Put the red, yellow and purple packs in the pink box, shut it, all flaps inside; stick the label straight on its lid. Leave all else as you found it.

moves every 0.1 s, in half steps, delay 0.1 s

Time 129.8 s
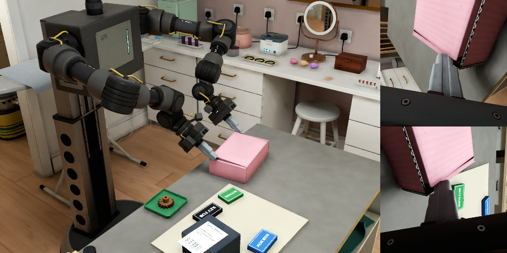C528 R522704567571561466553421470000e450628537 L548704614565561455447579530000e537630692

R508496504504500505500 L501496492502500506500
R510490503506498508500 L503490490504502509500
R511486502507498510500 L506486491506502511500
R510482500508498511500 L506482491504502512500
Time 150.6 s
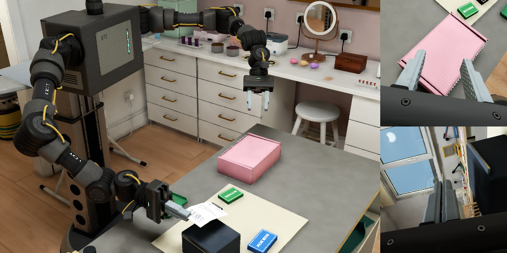C528 R500689473582505442496600503000e392648513 L562675602491565424401500512049e541620712

R551502617e549522515
R553504618500494500500e556528520
R553504618500494500500e559532525
R551502617499494498500e563534530
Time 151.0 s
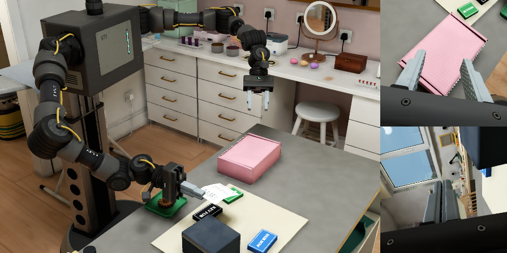C528 R511689497583505445495600503000e402652516 L562675602491565424401500512049e541620712

R550504618499494498500e568536536
R550504618500494500500e569536541
R553504618500494500500e572538548
R551502617500496500500e574538554
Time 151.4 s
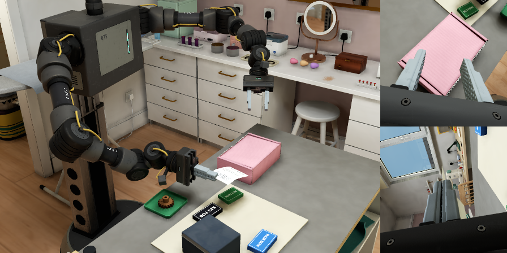C528 R521690520586505449495600502000e415659523 L562675602491565424401500512049e541620712

R550502618500496500500e576538563
R550502618500494500500e574534567
R551504620499494498500e573532573
R550506615499494498500e569532578
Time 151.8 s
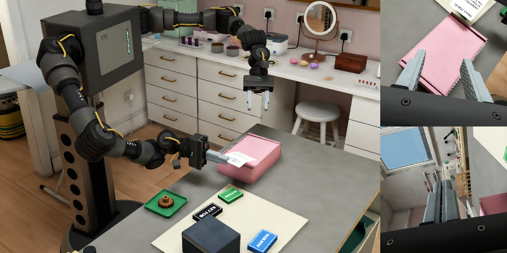C528 R531691544587505452495600502000e429666535 L562675602491565424401500512049e541620712

R547508608e555540582
R541510597500498500500e540544582
R534516587
R529518574
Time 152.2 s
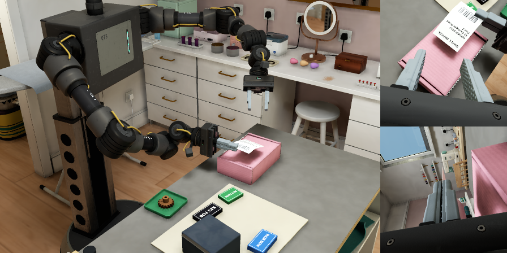C528 R541692566589505454495600501000e441674551 L562675602491565424401500512049e541620712

R518512547
R506506518
hold
hold
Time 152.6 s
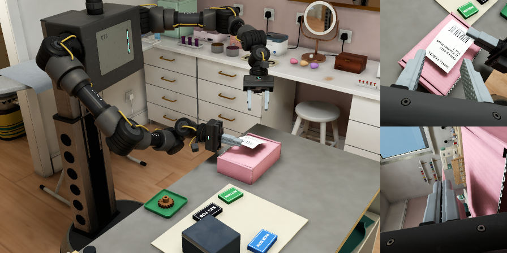C528 R545695576589505454495600501000e445678560 L562675603491565424401500512049e541620712

hold
hold
hold
R500498500
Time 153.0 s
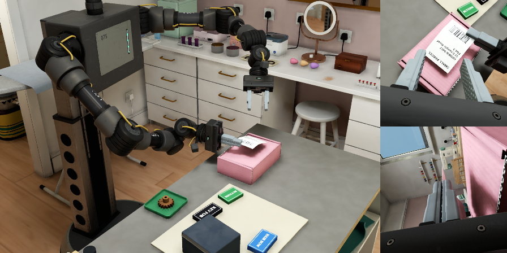C528 R545695576589505454495600501000e445678560 L562675602491565424401500512049e541620712

hold
hold
hold
R500508500 L496528475516500498475
R500518500 L492558450535500496460
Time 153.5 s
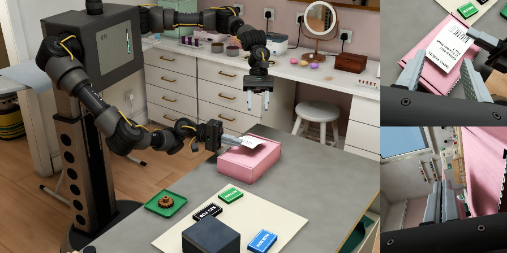C528 R545695576589505455495600501000e445678560 L562675602491565424401500512049e541620712

R497524500503500500500 L486574433545500496460
R496524495 L490572440542498496460
R496522498 L492568460526498495469
R498520504 L497566482512500496500
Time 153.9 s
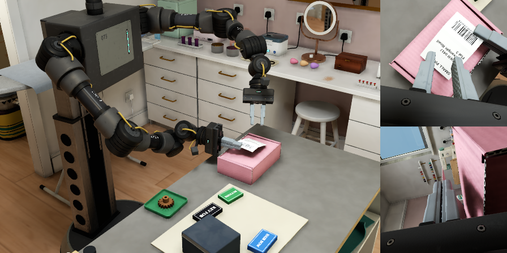C528 R545699575589505454495600503000e444679561 L560688592492582443401499512017e536618687

R499512506 L502568499
R501506504500502500500 L501562502
L499546498
L498526497
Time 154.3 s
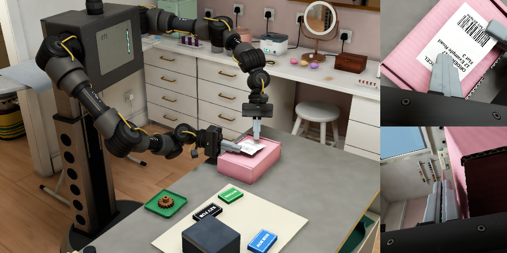C528 R544701576589505454495600502000e443681563 L560701590494585447401500512000e532624679

L499514498
L500510503
L501508502
hold
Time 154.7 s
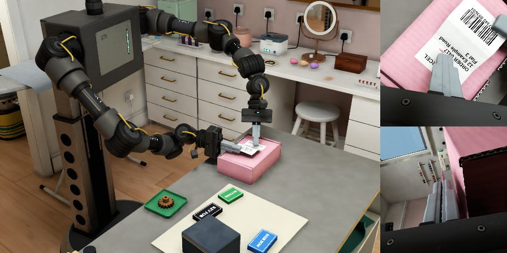C528 R544702576589505454495600503000e443681563 L560705589494584447401500512000e532627678

L501506502
hold
hold
R500496497500500500510
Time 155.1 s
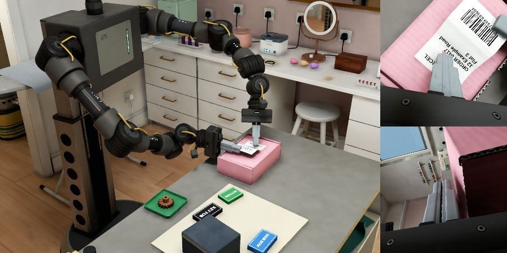C528 R544702576589505454495600503000e443681563 L560705589494584447401500512000e532627678

R500494497500500500513
R499492496
R496492495
R493496490
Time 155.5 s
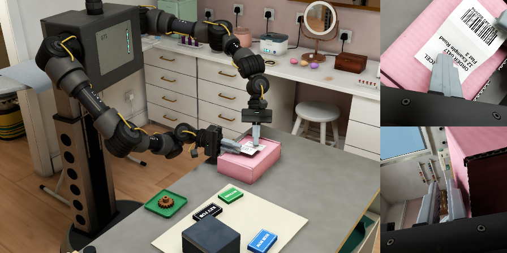C528 R544701575589505454495600503013e443681562 L560705590494584447401500512000e532627678

R487500483
R483500478
R477500480500496500500
R466498498500484500500e459502453
